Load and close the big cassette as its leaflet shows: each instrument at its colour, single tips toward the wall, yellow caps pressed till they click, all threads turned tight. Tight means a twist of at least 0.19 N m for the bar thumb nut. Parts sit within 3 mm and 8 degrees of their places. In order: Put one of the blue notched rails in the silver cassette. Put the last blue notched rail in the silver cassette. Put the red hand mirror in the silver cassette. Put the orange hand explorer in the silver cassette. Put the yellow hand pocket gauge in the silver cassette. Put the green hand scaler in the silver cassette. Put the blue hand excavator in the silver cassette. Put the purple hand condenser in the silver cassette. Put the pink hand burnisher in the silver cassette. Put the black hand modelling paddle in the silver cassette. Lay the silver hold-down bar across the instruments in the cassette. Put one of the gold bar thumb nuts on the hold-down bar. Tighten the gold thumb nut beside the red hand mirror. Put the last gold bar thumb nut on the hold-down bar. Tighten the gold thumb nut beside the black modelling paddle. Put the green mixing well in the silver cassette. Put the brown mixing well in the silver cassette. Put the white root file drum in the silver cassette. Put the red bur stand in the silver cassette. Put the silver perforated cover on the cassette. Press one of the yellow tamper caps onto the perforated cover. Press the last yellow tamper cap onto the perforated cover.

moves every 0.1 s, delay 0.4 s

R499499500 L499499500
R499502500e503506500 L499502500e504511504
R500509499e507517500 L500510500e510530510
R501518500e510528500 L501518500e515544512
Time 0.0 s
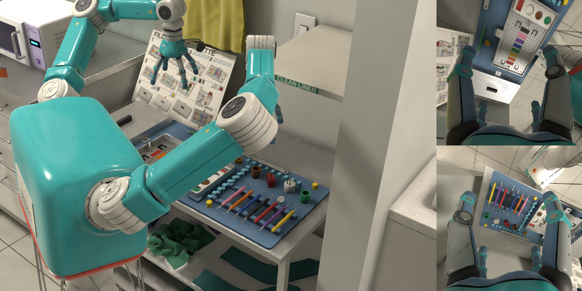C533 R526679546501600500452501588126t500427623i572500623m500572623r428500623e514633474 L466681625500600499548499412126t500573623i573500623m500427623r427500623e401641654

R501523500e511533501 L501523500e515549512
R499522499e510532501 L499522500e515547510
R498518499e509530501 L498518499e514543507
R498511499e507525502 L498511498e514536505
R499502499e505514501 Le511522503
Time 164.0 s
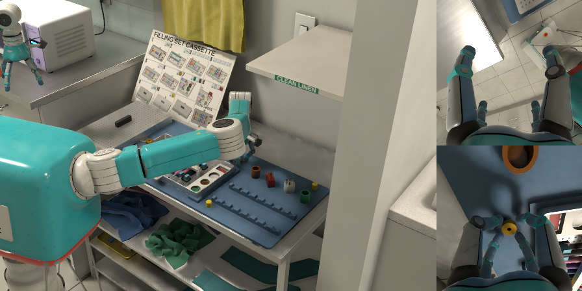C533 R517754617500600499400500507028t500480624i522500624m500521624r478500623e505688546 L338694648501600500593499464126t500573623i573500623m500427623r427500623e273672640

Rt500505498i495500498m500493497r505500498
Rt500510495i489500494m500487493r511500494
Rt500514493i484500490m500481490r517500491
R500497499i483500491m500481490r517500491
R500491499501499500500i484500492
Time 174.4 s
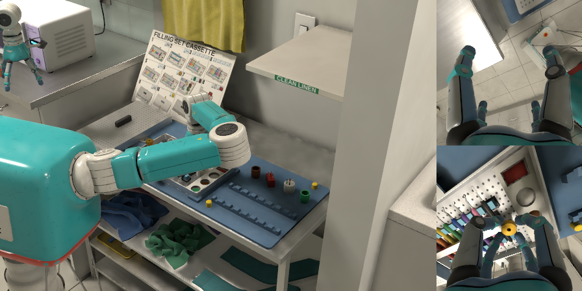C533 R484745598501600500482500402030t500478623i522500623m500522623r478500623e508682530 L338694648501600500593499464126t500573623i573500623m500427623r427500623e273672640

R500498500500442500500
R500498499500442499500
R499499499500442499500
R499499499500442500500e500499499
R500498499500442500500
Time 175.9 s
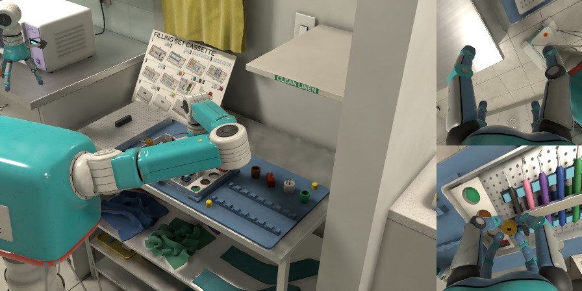C533 R484745598501600500506500600030t500478623i522500623m500522623r478500623e508683530 L338694648501600500593499464126t500573623i573500623m500427623r427500623e273672640

R499499499500500500500
Rt500505499i496500500m500497500r504500500
R500499499500502500500t500506499i495500500m500496500
R500498499500505500500t500505500m500496500r505500500
R499498499500512500500i495500500m500496500r505500500
R499498499500522500500t500499500i499500500m500495500r505500500
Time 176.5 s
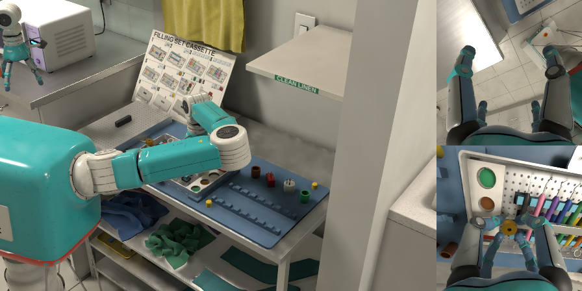C533 R484745598501600500476500597029t500479623i521500623m500522623r479500623e508684530 L338694648501600500593499464126t500573623i573500623m500427623r427500623e273672640

R499499500500537500500t500503499i497500499m500497499r503500499
R500499499500551500500t500508496i491500495m500491495r509500495e499496501
R500499499500557500500t500510495i488500493m500489494r512500493
R500498499500558500500t500508496i488500494
R500498499501558500500t500508496r512500494
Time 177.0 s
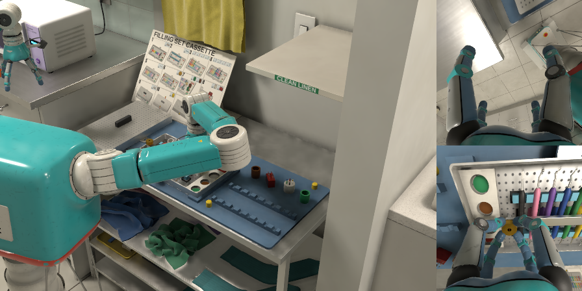C533 R484745598501600500511500599022t500482623i518500624m500518624r482500624e508684530 L338694648501600500593499464126t500573623i573500623m500427623r427500623e273672640

R500498499501558500500t500509496i488500494m500488494
R500498499500558500500i487500494r513500494
R500498499500558500500t500510495i486500493m500487493r514500493
R500498499500558500500t500511494i484500492m500485492r515500492e500496498
R500498499501558500500m500485493
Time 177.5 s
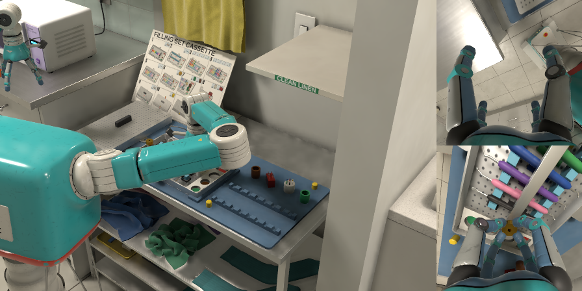C533 R484745598501600500593499537020t500484623i517500623m500517623r484500622e508683530 L338694648501600500593499464126t500573623i573500623m500427623r427500623e273672640

R500498499501558500500m500486493
R500498499500558500500t500511495
R500498498500558500500
R499498498500558500500e499496500
R499498498500558500500
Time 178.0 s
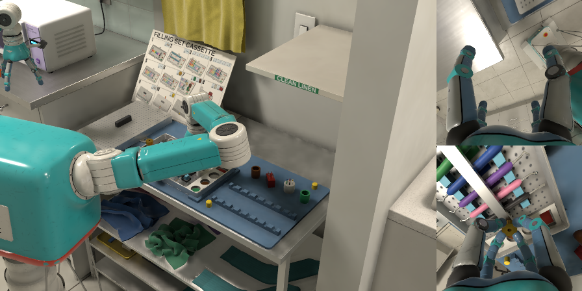C533 R484745598501600500575499434019t500484623i516500622m500517622r484500622e508682530 L338694648501600500593499464126t500573623i573500623m500427623r427500623e273672640

R499498498500558500500
R499498498500558500500
R499498498500558501500
R499498499500558501500
R499498499500558500500e499496501
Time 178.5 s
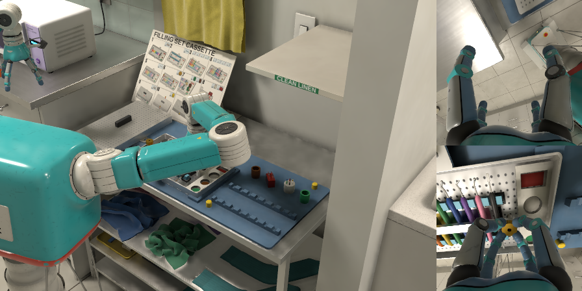C533 R484745598501600500476500403019t500484623i516500623m500517622r484500622e507681530 L338694648500600499593499464126t500573623i573500623m500427623r427500623e273672640

R499498499500557500500
R499498499500557500500
R499498499500558500500
R499498499500558500500
R499498499500558500500i485499492r515499492
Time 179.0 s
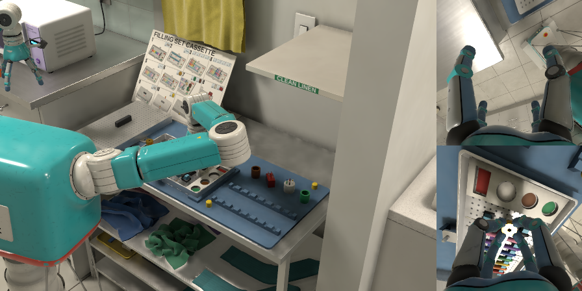C533 R485745598501600500403501476019t500484623i516500622m500517622r484500622e507681530 L338694648501600500593499464126t500573623i573500623m500427623r427500623e273672640

R499498499500554501500i485499492r515499492
R499498499500534501500i485499492r515499492
R499498499500512500500i485499493r515499492
Ri485499493r515499492
Ri485499493r515499492
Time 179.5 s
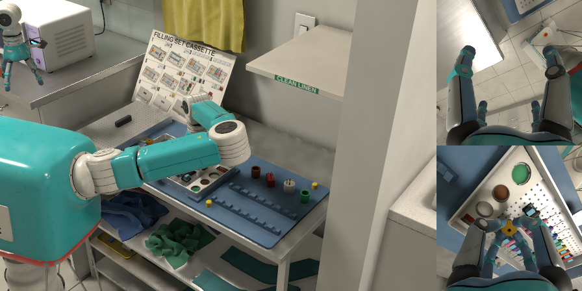C533 R484745598501600500433501574019t500484623i516500622m500517622r484500622e507681530 L338694648500600500593499464126t500573623i573500623m500427623r427500623e273672640

Rt500509496i489499495m500489495r512499495
R499498499501499500500t500503499i496500499m500496499r504500499
R499498499501496500500t500499500i501500500m500501500r499500500e499496500
R499498499500487500500t500498500i502500500m500502500r498500500
R499499499500476500500t500497499i503500499m500503499r497500499
R500499500500461500500t500497499i503500499
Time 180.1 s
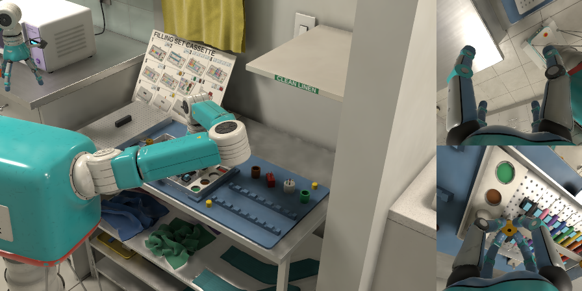C533 R484745598501600500440500580020t500484623i516500623m500517623r483500623e507681530 L338694648501600500593499464126t500573623i573500623m500427623r427500623e273672640

R500498500500449500500t500498500i503500500
R500499499500443500500t500498500
R500499499500442499500m500501501
R500498499500443499500t500499500i501500501r499500501e500499500
R500499499500442500500m500501501
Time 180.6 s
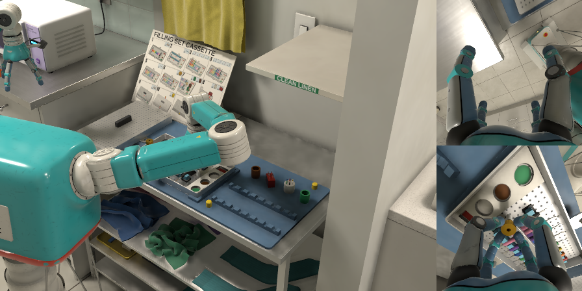C533 R484745598500600500406500535027t500480623i520500622m500520622r479500622e507681530 L338694648501600499593499464126t500573623i573500623m500427623r427500623e273672640

R500499499500442500500i501500500
R500499499500443500500
R499498500500442500500
R500498500500442500500e500500500
R500499499500442500500
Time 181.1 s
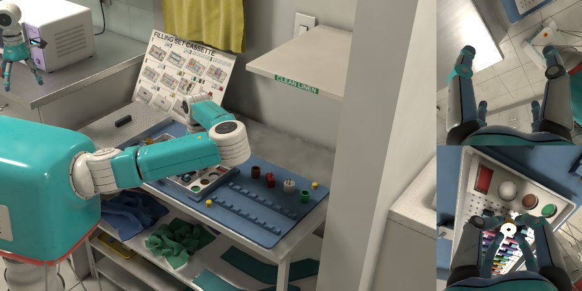C533 R484745598501600500426500433030t500479623i521500623m500522623r478500623e507681530 L338694648501600500593499464126t500573623i573500623m500427623r427500623e273672640

R500498499500443500500
R500498499500443500500
R500499499500442500500e500500500
R499499500500442500500
R499498500501442500500
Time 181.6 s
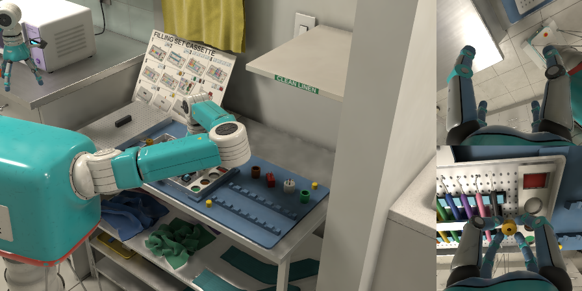C533 R484745598501600500525499403030t500478623i522500623m500522623r478500623e508682530 L338694648500600500593499464126t500573623i573500623m500427623r427500623e273672640

R500499499500442500500
R500499499500442500500e500500500
R500499499500443500500
R500498499500443500500
R500498499500442500500
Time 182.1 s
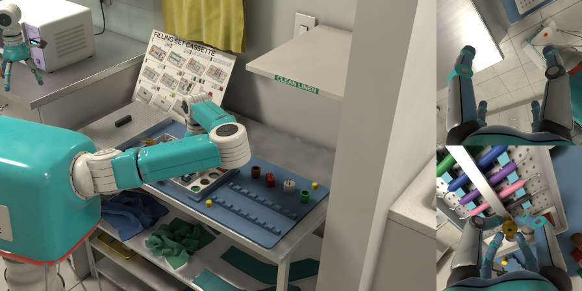C533 R484745598501600500597499478030t500478623i522500623m500522623r478500623e508683530 L338694648501600500593499464126t500573623i573500623m500427623r427500623e273672640

R500498500500442500500e500498499
R499499500500443500500
R499499499500442500500
R500499499500442500500
R500498499500446500500
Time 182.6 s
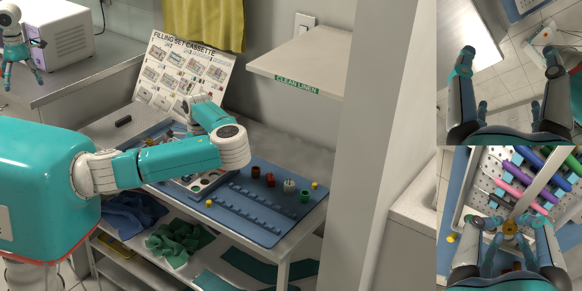C533 R484745598501600500565500576030t500478623i522500623m500522623r478500623e508683530 L338694648500600500593499464126t500573623i573500623m500427623r427500623e273672640

R500498500500466499500
hold
hold
hold
R499499499500502501500t500504500i496500500m500495500r505500500
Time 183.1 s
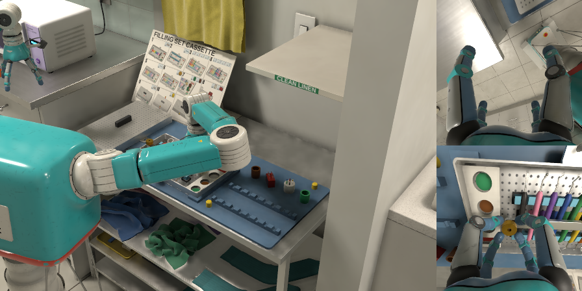C533 R484745598501600500477500597030t500478623i522500623m500522623r478500623e508684530 L338694648501600500593499464126t500573623i573500623m500427623r427500623e273672640

R499499499500505501500
R500499499500512500500t500504500i496500500m500495500r506500500
R500499499500522500500t500504500i495500500m500495500r503500500
R500499499500537500500t500501500m500500499r500500499e499495500
R500499499500551500500i499500500m500497499r504500499
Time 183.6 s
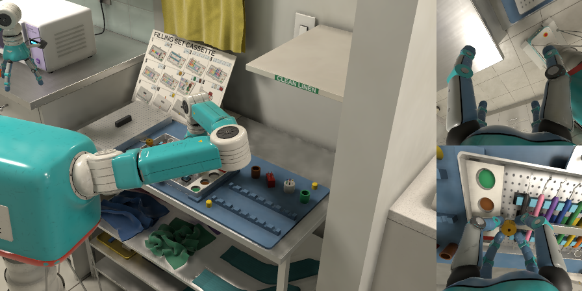C533 R484745598500600500479500598024t500481623i519500623m500519623r481500624e508684530 L338694648501600500593499464126t500573623i573500623m500427623r427500623e273672640

R500499499500557500500t500505498i493500497m500491496r510500496
R500499499500558500500t500508496i488500494m500486494r515500494
R500499499500558500500r513500494
R499499499500558500500
R499498499500558500500
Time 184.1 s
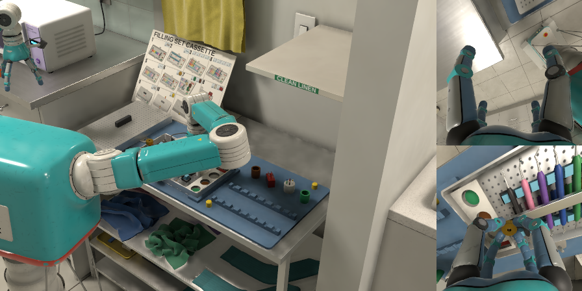C533 R484745598501600500551500586021t500483623i517500623m500517623r483500624e508683530 L338694648501600500593499464126t500573623i573500623m500427623r427500623e273672640

R500498499500558500500
R500498499500558500500t500508496i487500493m500486493r514500493e499495500
R499498499500558500500t500507497i489500494m500488494r512500494
R499498499500558500500
R500499499500558500500
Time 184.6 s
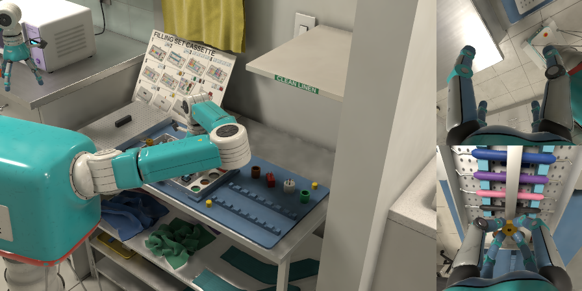C533 R484745598501600500600499494020t500484623i517500623m500517623r484500623e508683530 L338694648501600499593499464126t500573623i573500623m500427623r427500623e273672640

R500498499500558500500t500508496i487500493m500486493r513500493
R499498499500558500500t500507497i489500495m500488495r512500495
R499498499500558500500
R499498499500557500500e499496500
R499499499500558500500t500508496i487500494m500487494r514500494
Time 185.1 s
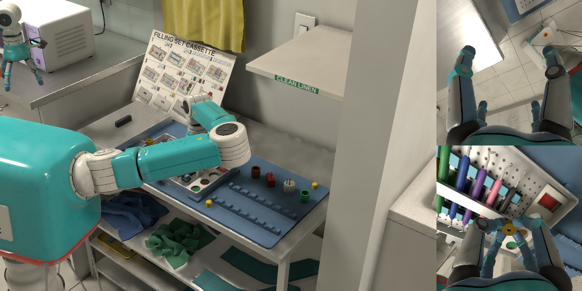C533 R484745598500600500540499408020t500484623i517500623m500516623r484500623e508682530 L338694648501600500593499464126t500573623i573500623m500427623r427500623e273672640

R499498499500558500500t500510495i485500492m500485492r515500492
R500498499500558500500t500511494i484500491m500484491r516500491
R499499499500558500500
R499498499500558500500i484500492m500484492
R499498499499558500500e499496502
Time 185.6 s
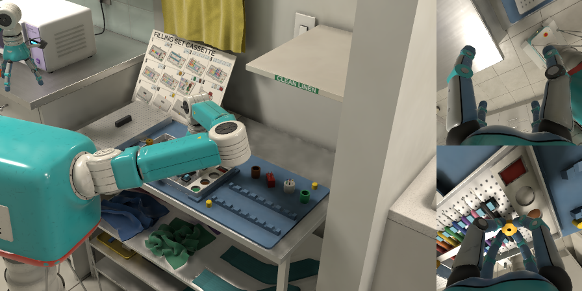C533 R484745598500600500438500422019t500483623i517500623m500516623r484500623e507681530 L338694648500600500593499464126t500573623i573500623m500427623r427500623e273672640

R499498499499558500500
R499498499500558500500
R499498499500558500500
R499498499500554500500
R499498499500534500500
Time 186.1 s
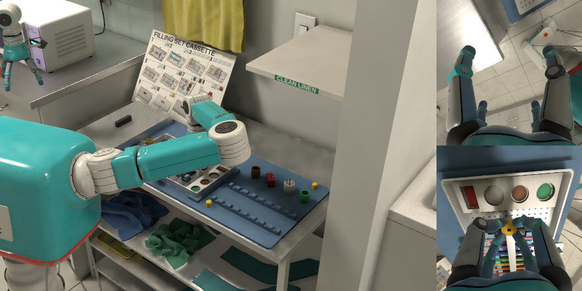C533 R484745598501600500402501520019t500484622i516500622m500516623r484500623e507680530 L338694648501600500593499464126t500573623i573500623m500427623r427500623e273672640

hold
hold
hold
Rt500505497i492500496m500492496r509500496
R499498499500496500500t500499500i499500500m500499500r501500500
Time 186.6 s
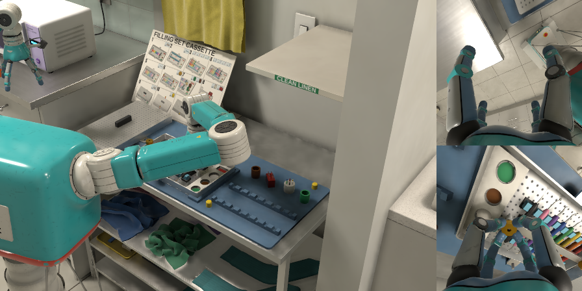C533 R484745598501600500441500580019t500484622i516500622m500516623r484500623e507680530 L338694648500600499593499464126t500573623i573500623m500427623r427500623e273672640

R499498499500486500500t500499500i501500500m500501500r499500500
R500499499500475500500t500498500i503500500m500503500r498500500
R500499499500461500500t500497500i503500500m500503500r497500500
R500499499500449500500e500498499
R500498499500443500500t500499500
R500498500501442500500i501500500m500502500r498500499
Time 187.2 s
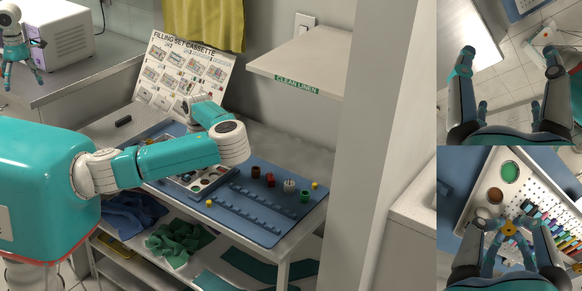C533 R484745598501600500426500567023t500482623i518500623m500518623r481500624e507681530 L338694648501600500593499464126t500573623i573500623m500427623r427500623e273672640

R500499500501442500500t500499500i502500500
R500499499500442500500
R499498499500443499500
R499498499501443500500e500500499
R500499499501442500500
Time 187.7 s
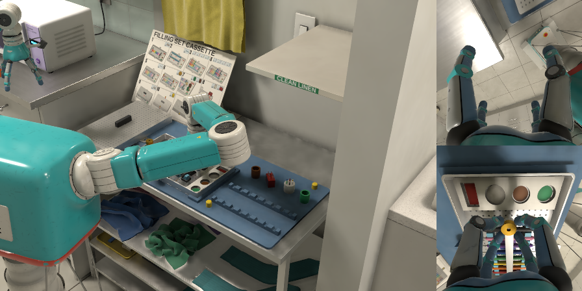C533 R484745598500600500405500470028t500479623i520500623m500521623r478500623e507681530 L338694648501600500593499464126t500573623i573500623m500427623r427500623e273672640

R500499500500442500500
R500499500500442500500
R500498499500443500500e500498499
R500498499501442499500
R499498499501442500500
